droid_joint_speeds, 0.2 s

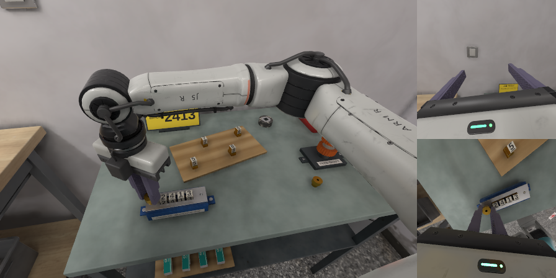R joints 94 9 -89 93 -87 91 125, 416 24 67, 1 0 -100, -67 -75 0, 23. L joints 60 71 -7 133 68 -66 -130, 480 262 461, 94 -32 -7, -30 -93 23, 128. Torso joints 333. Base. Head -20 41. Camera 149 -28 450, 70 -26 -66, -34 -94 0

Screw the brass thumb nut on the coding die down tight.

[0.03, -0.05, -0.04, -0.08, 0.05, 0.00, 1.92, 1.00, -0.02, 0.01, 0.01, 0.00, 0.00, 0.01, -0.01, 0.00, 0.000, 0.000, 0.000, 0.00, 0.00, 0.00]
